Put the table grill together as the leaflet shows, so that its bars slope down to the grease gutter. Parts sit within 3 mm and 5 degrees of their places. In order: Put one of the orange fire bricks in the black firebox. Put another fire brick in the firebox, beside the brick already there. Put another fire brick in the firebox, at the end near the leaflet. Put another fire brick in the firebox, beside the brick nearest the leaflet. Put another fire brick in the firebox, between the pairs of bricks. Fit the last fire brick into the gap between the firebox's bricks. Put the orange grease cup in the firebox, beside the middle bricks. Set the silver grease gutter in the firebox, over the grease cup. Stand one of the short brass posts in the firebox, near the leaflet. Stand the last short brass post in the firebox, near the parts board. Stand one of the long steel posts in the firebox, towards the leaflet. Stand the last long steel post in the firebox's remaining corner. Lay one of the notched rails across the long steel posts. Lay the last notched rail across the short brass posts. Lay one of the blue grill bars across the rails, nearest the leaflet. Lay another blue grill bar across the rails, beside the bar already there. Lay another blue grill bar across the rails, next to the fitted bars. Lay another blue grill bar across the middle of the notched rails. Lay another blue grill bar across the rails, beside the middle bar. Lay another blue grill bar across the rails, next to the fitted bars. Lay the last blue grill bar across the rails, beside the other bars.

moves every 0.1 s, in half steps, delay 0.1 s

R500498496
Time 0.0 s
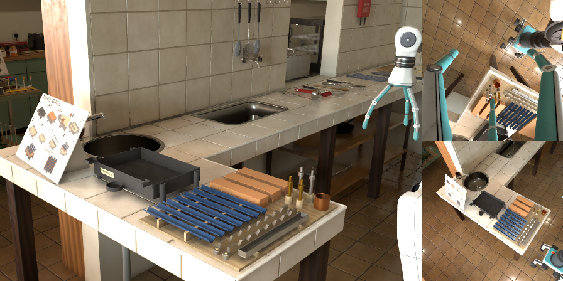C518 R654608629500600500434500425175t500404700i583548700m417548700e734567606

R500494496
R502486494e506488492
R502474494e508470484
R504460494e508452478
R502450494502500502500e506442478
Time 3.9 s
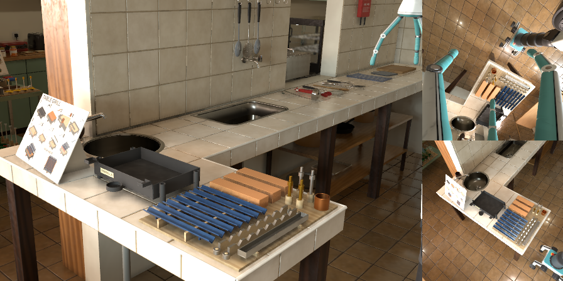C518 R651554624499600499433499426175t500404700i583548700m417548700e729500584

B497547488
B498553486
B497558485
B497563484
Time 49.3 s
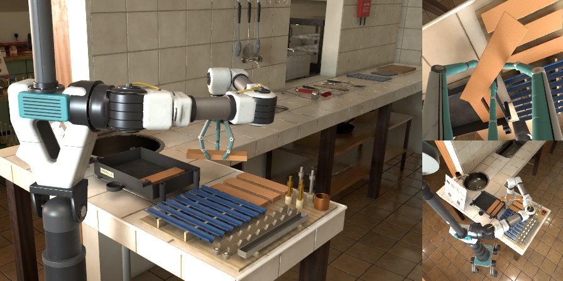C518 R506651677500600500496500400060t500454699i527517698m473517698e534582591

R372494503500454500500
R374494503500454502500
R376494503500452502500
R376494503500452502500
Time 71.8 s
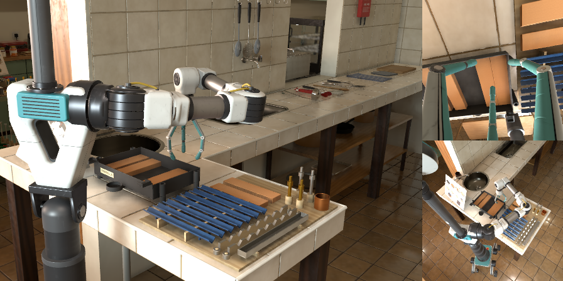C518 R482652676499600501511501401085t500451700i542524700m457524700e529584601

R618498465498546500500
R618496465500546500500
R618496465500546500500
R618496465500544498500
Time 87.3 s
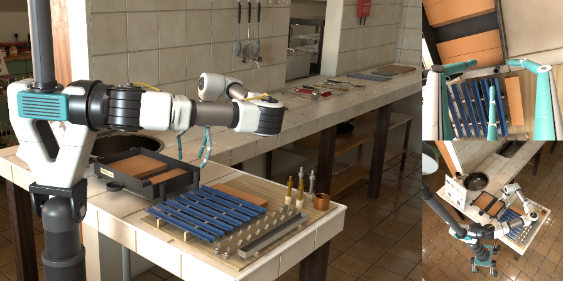C518 R491652665481598508597517515085t500451699i542524699m457524699e539586577

R598496463500456486500
R596498463500456486500
R596498463500456486500
R596498463500456486500
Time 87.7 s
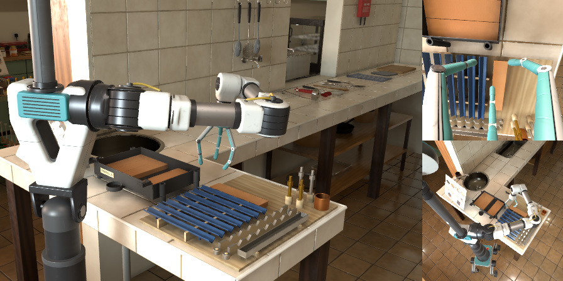C518 R509652658487599504591510541085t500451699i542524699m457524699e541584569

R594504465498456484500
R586518467498458484500
R564548475498462486500
R538574484498468488500
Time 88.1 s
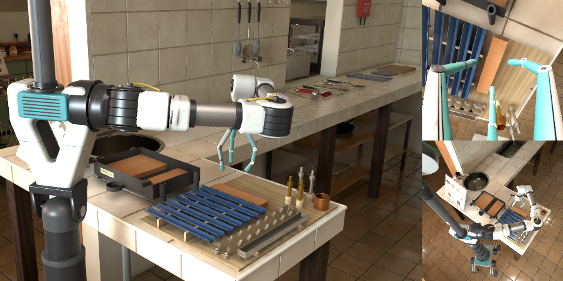C518 R526653652494600501578504563085t500451699i542524699m457524699e542582563

R514580492498478492500e500508498
R502568498
R498540500
hold
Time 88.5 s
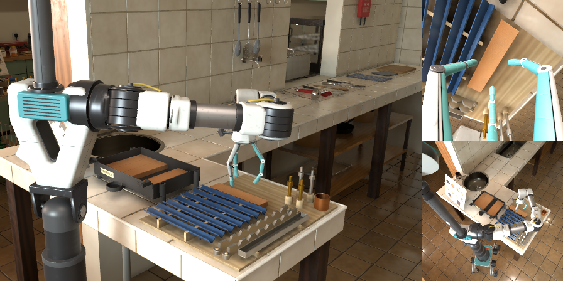C518 R531666650499600500567501574085t500451699i542524699m457524699e542584562

hold
hold
hold
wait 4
R494516500
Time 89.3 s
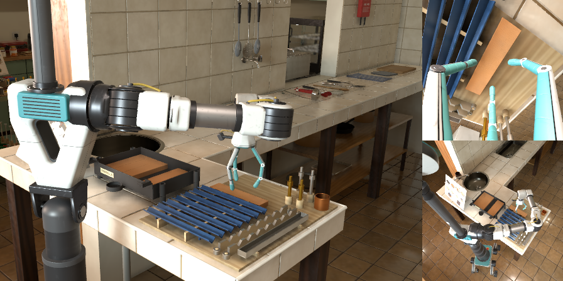C518 R531668650499600500567500574085t500451699i542524699m457524699e542584562

R492534500
R492546500
R494542500
R496526500
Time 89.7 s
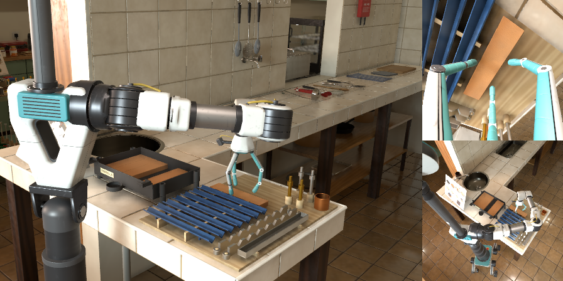C518 R531674650499600500567501574085t500451699i542524699m457524699e542585563

hold
hold
Rt500503500i498499500m503499500
Rt500508500i493496500m508496500
R498498498t500512500i490494500m511494500
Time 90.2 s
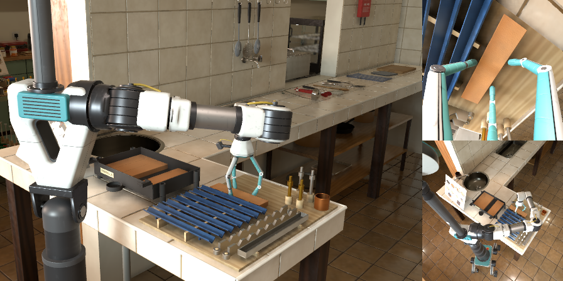C518 R531677651499600500567500574084t500452699i542524699m458524699e542586564

Rt500499500i490494500m510494500
Rt500505499i496497499m504497499
Rt500515497i489492497m511492497
Rt500525495i482488495m519487494
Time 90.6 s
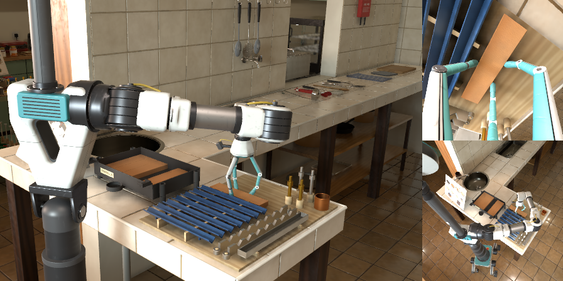C518 R531677651499600500567500574068t500454700i532519699m468520699e542586564

Ri482487495m518486495
Rt500528495i484483496m515483496
Rt500525495i490482496m511482496
Ri491482496m509481496
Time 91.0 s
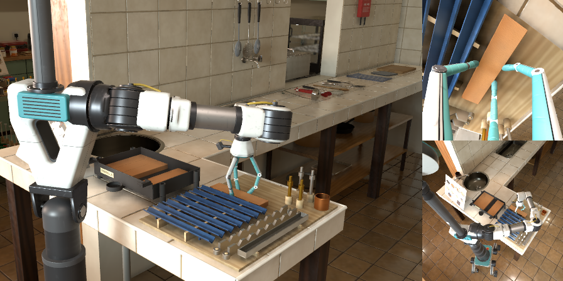C518 R531677651500600500567500574056t500457699i524518698m476518698e542587564

Rt500526496i492481496m509480496
hold
Ri493480496m507480496
hold
Ri494480496m506480496
R496492496t500526496i497481497m504480497
R496466496500504498500t500524496i499482498m501482498
R494434498500512498500t500523496i500484498m500483498
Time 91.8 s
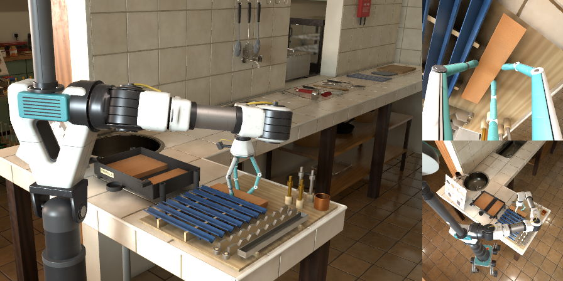C518 R531677650499600500567501574057t500455699i525517698m476517698e542586564

R488398502502520500500t500523496i501486498m499485498
R476380504500528500500m499486498
R456386510500536500500t500522497i501487499
R436406517500542500500
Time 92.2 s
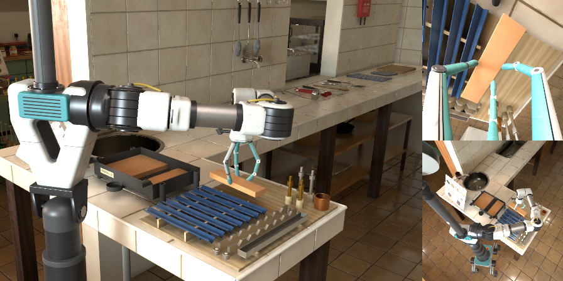C518 R529661651500600500576500565057t500455699i525517698m475517698e542583562

R416440521500544500500t500521497
R406466523500546500500m499487499
R400484525498546500500i502488499
R398490527500546500500
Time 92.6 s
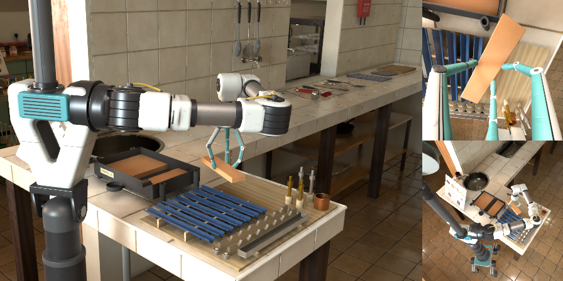C518 R517652654500600501589499546058t500455699i525517698m475517698e541582568

R398494527500546502500e485504558
R398494525500546502500
R400494523500546502500
R402494523500546502500
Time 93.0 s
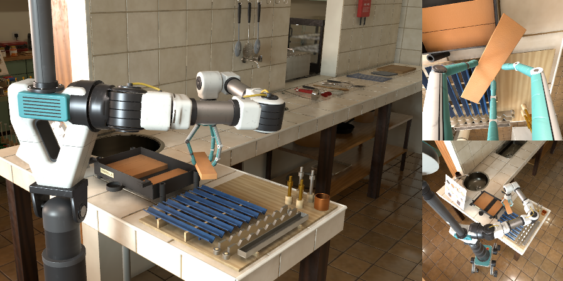C518 R498652660500600500599500516058t500455699i525517699m475517699e539584580

R404494525500546502500
R406494523500546502500
R408494523500546500500
R410494521500546500500
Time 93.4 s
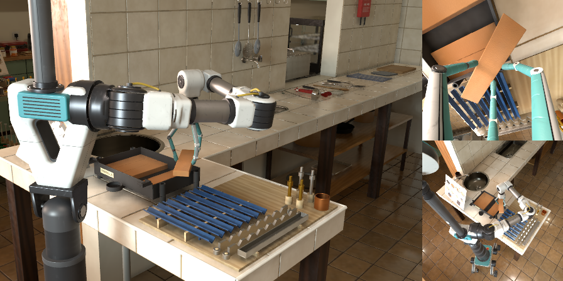C518 R482652665500600500599500488058t500455699i525517699m475517699e534586592

R412494521500546500500
R412494521502546502500
R414494521502546502500
R414496521502546500500
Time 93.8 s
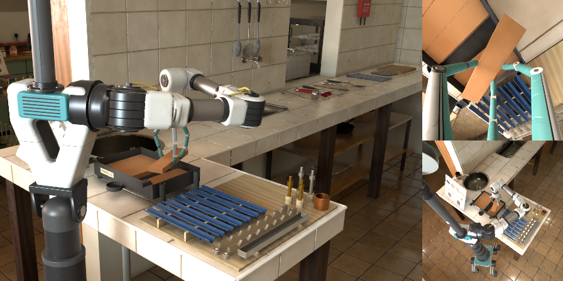C518 R467652669500600500592500461058t500455699i525517699m475517699e528587603

R416496521500544500500
R422500519500540500500
R442512513500532502500
R462524506502522502500
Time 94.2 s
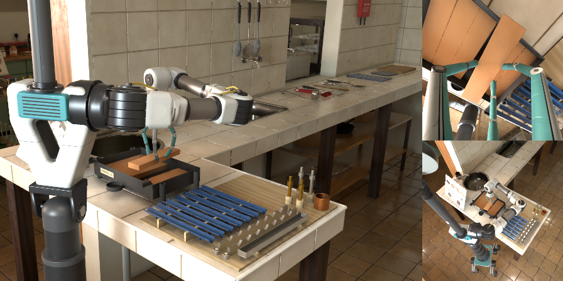C518 R453652673500600500579500439058t500455699i525517699m475517699e520589614

R482522502502512500500
hold
R496498498
hold
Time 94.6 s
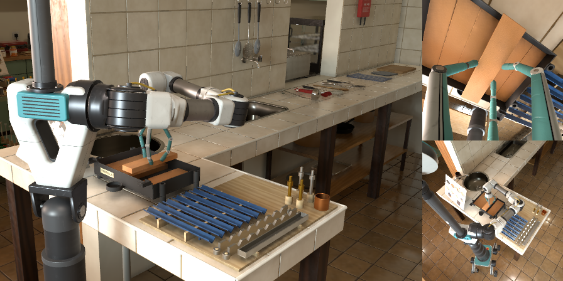C518 R450656674500600500574500433058t500455699i525517699m475517699e517591616

hold
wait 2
R498498498
R500506500500502500500
R500526500
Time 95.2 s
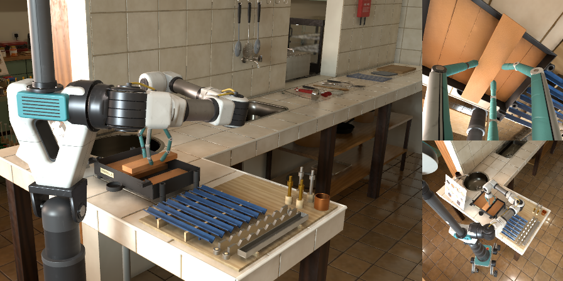C518 R450656674500600501574500433058t500455699i525517699m475517699e517591616

R500544498
R498548498
R498538498
R496528498
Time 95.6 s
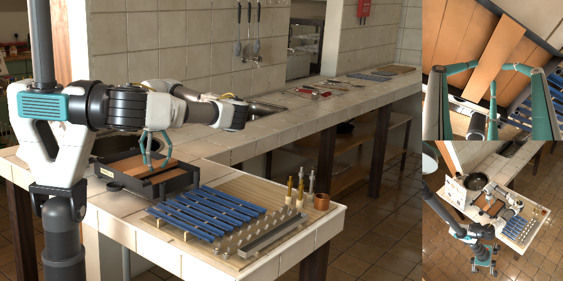C518 R451664674500600500574500432058t500455699i525517699m475517699e517594615

R496522498
R496512498
hold
hold
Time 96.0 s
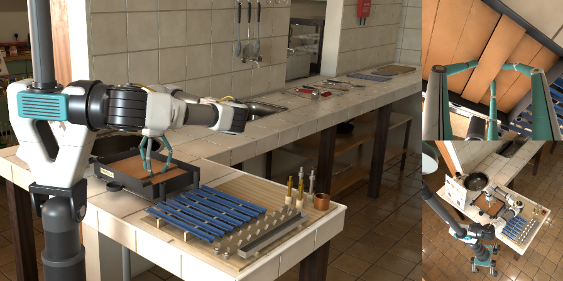C518 R450668674500600500574500432058t500455699i525517699m475517699e517597615

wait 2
R498498498t500516498i500494499m501494499
Rt500505500i500497500m500497500
Rt500499500i501500500m499500500
Rt500499500i502500500m498500500
Rt500498500i502501500m498501500
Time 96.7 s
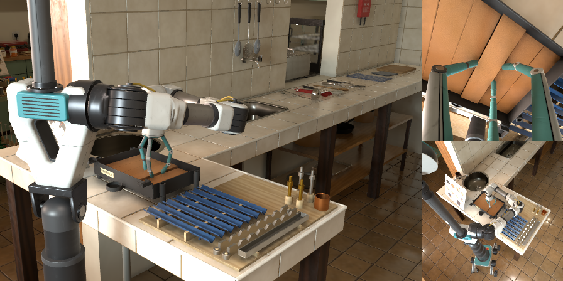C518 R450669674500600500574500432059t500454700i525518699m475518699e517597615

Rt500495500i510505500m490505500
Rt500498500i511505501m489505501
Rt500501500
R498498498498500500500t500503500m496501500
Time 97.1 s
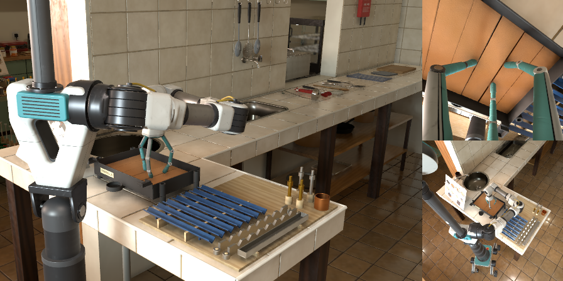C518 R450668674500600501574500432074t500450700i534521699m466521699e517597615

Rt500504500m496501500
hold
Rt500502500i501500500m499500500
hold
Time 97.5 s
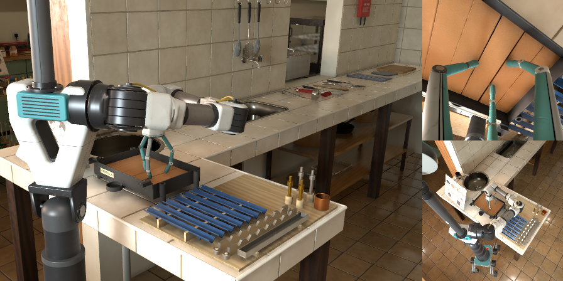C518 R450668674500600500574500433076t500455700i538522700m461522699e516597615

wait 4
R496500498
Ri501500500
hold
Ri501500500
hold
R498494498
R498466498m501500500e508480498
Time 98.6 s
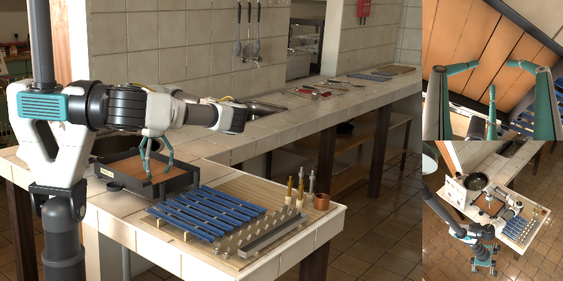C518 R450668674500600500574500432076t500455700i538522699m461522699e516597615

R500430498500502500500
R510396496502506500500
R524384490500510500500t500503500i498499500m502498500
R556398483500514500500t500505500i496498500m504497500
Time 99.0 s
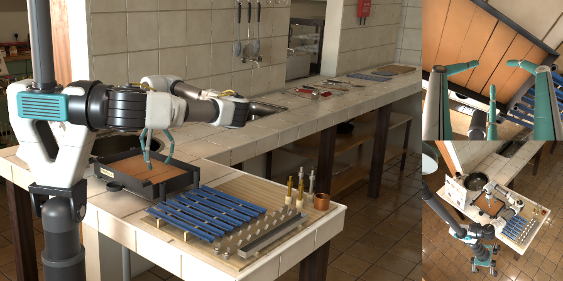C518 R451657674500600500572500431076t500456700i539522699m462522699e517592616

R586424473500516500500t500501500i499500500m500499500
R610456467500518500500t500505499i494496499m506496499
R622480463500520500500t500502500i498499500m501499500
R626494463498520500500t500504500i495497500m505498500
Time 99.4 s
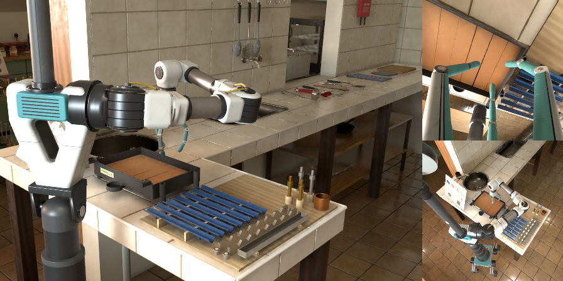C518 R464645670500600501566501425068t500459699i535521699m465520699e525586607

R626498463498520498500t500499501i501501501m499501501
R626496463498520498500t500499500
R626496463500520498500i502501500
R626498463500520500500
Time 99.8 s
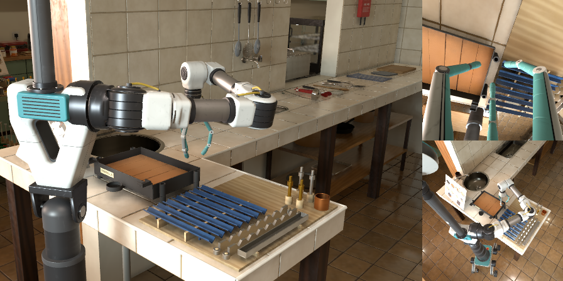C518 R489644663500600500556500417065t500461700i534520700m467519700e535584590

R626498463500520500500
R626498463500520500500
R626496463500518498500e519482424
R626498463500518498500
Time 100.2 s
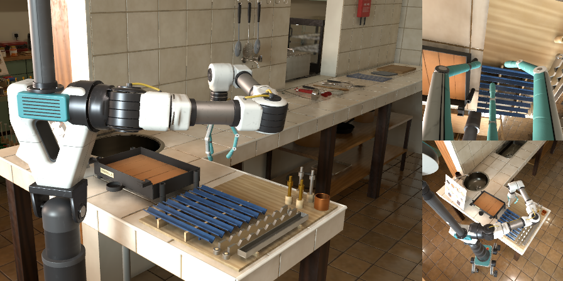C518 R512644657499600500545501411065t500461699i534520699m466519700e540583575

R626498463500520498500
R626498463500520498500
R626496463500520498500
R626496463500520498500
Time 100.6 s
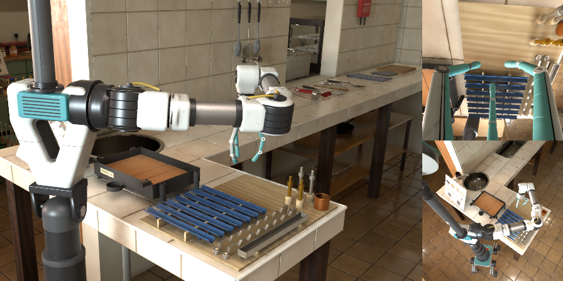C518 R534644650499600500534500406065t500461699i534520699m466519700e542580563

R624496463500520498500
R624498463500520498500
R626498463500520498500
R626498463500520498500
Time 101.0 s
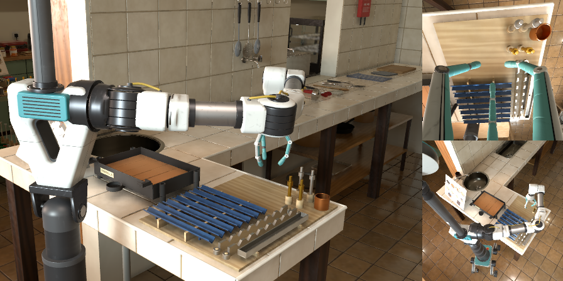C518 R557644644500600500523500403065t500461699i534520699m466519700e543579557

R626496463500520498500
R626496463500520498500
R624498463502520498500
R622510463502520498500
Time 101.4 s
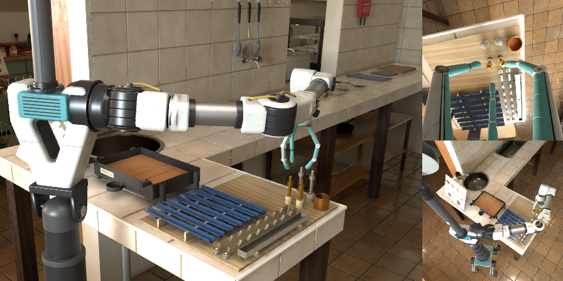C518 R580644638499600500511500401065t500461699i534520699m466519700e543579556

R614528465500520498500
R586558473500518498500
R554584483500514498500
R526590490
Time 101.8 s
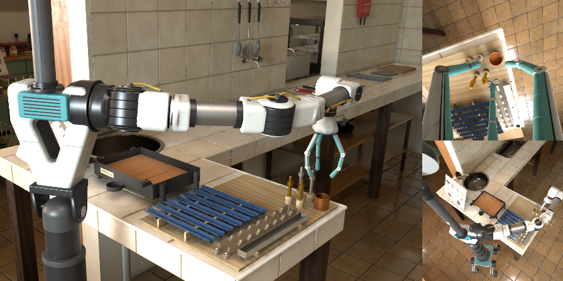C518 R598651633499600500499500400065t500461699i534520699m466519700e542580561

R508576494500504496500
R498546498
R494518498500502498500
hold
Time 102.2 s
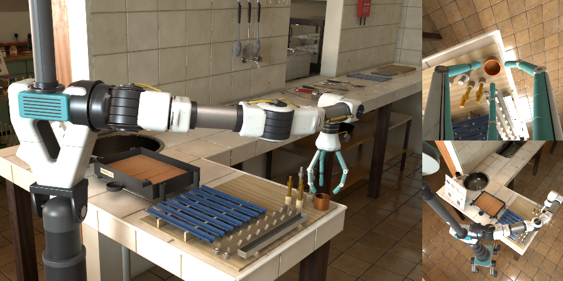C518 R601664632500600500497500400065t500461699i534520699m466519700e542584563

R496496498
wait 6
R494494498
hold
hold
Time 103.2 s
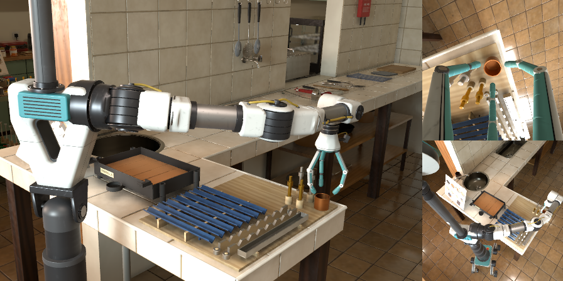C518 R601664632500600500496500400065t500461699i534520699m466519700e542585563

hold
hold
R496516498
R496534498
R496544498
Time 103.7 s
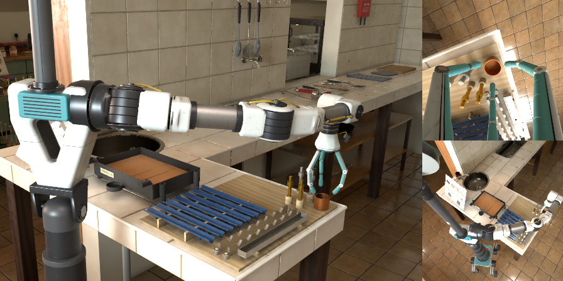C518 R601664632500600500496500400065t500461699i534520699m466519700e542585563

R496540498
R496526498
hold
hold
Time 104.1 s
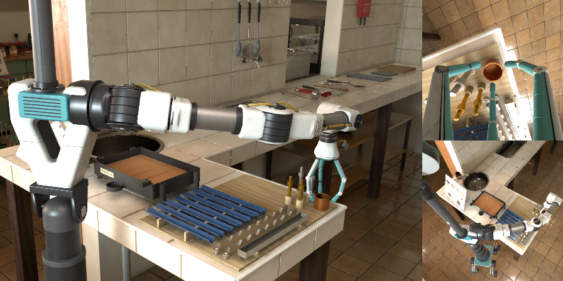C518 R601672632500600500496500400065t500461699i534520699m466519700e542587564

R496496498t500503500i498499500m503498500
Rt500508500i493496500m505497500
Rt500510500i491495500
Rt500505500i496497500m505497500
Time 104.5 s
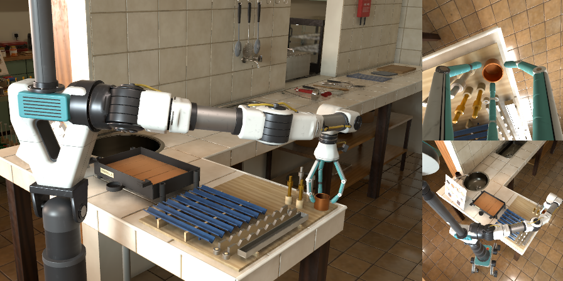C518 R601672632500600500496500400059t500465699i532518699m469518700e542587564

Rt500503500i496498500m505497500
Rt500504499i494496499m506496499
Rt500510497i487493496m512493496
Rt500514496i482490494m517490494
hold
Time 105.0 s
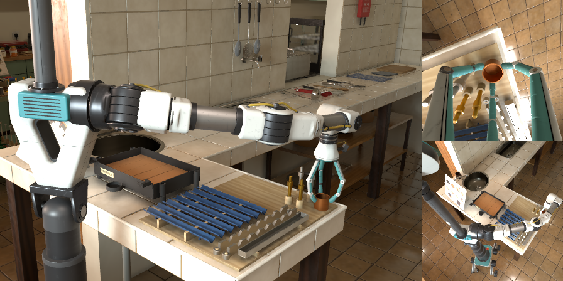C518 R601672632500600500496500400047t500471699i526515699m473515700e542587564

Rt500512497i484490495
hold
hold
R496462498e500486508
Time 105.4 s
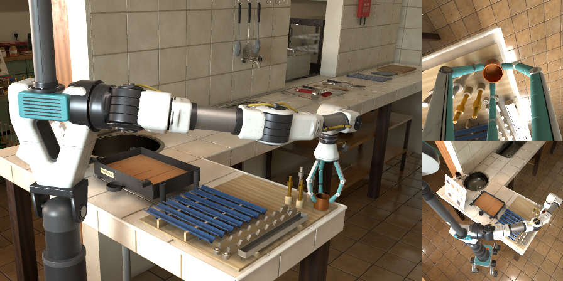C518 R601672632500600500496500400046t500472699i526515699m473515699e542587564

R496426498
R496388498
R494372496
R488366498500498500500
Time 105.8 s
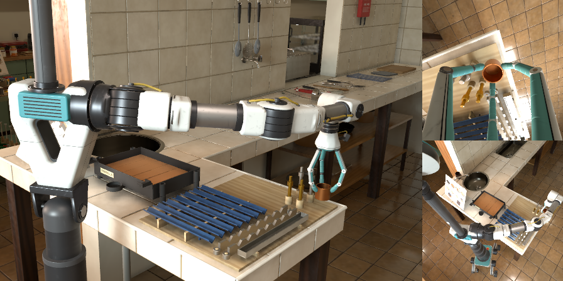C518 R601660632500600500496500400046t500472699i526515699m473515699e542583563

R478370500
R446394503500496500500
R412424507500496500500
R382460511500494500500
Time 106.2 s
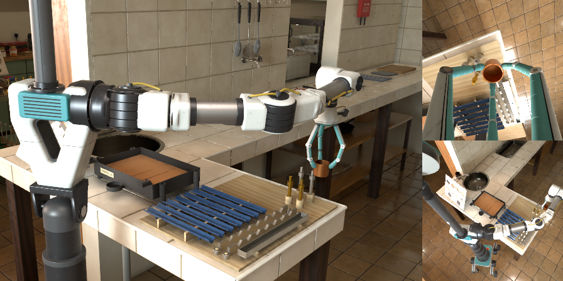C518 R596640633500600501498501400046t500472699i526515699m473515699e543577560

R370480513500494502500
R364494513498492502500
R364496513500492502500
R364498513500492502500
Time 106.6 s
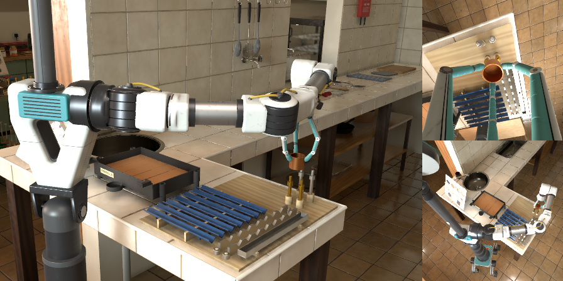C518 R574637635501600500502500400046t500472699i526515699m473515699e543577552

R364498515500494502500
R364498513500494502500
R364498515500494502500
R364496513500492502500
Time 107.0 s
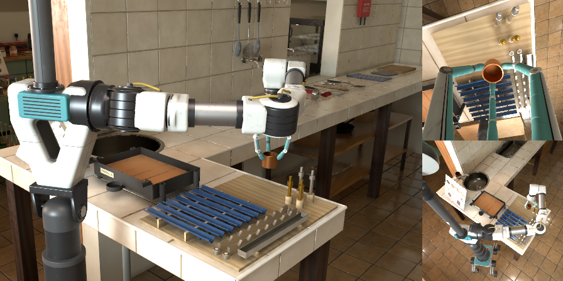C518 R551637638501600501506500400046t500472699i526515699m473515699e543577550

R364496513500492502500
R364496513500492502500e500502530
R364498513500494502500e500500538
R364498513500494502500
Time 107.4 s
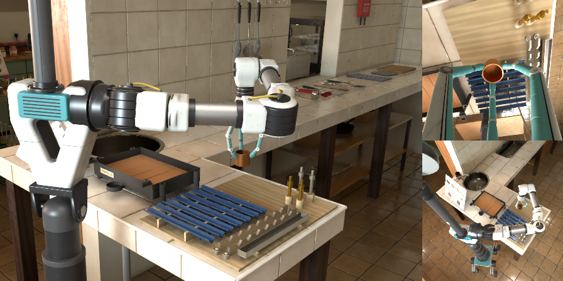C518 R528637641501600501511500401046t500472699i526515699m473515699e543578553

R364498513500494502500
R364496513498492502500
R366496513498492502500
R364496511500492502500
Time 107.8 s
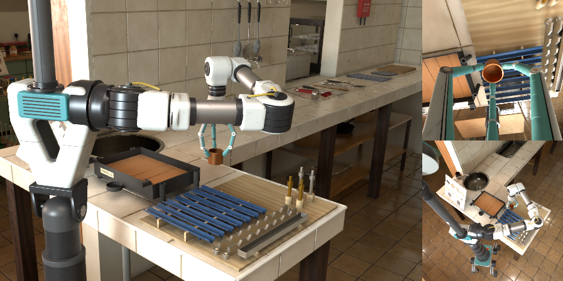C518 R508637643501600501514500401046t500472699i526515699m473515699e542579563

R364498511500494502500e483506578
R364498511500494500500
R366496511500494500500
R366496511500492500500
